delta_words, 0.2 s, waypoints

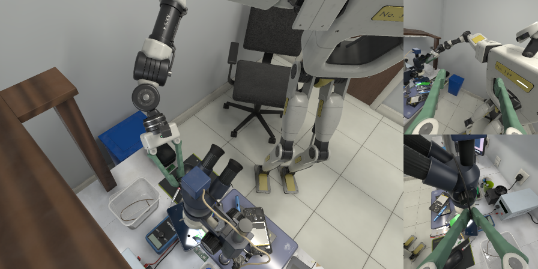R -34 670 324, 37 66 -65, -81 -12 -58, 4. L 688 327 444, -86 16 49, 48 -12 87, 124. Camera 960, 4 81 59, 100 -5 0

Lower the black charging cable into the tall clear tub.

R left 3 up 18 away 9 tipaway 0 close 3 L right 0
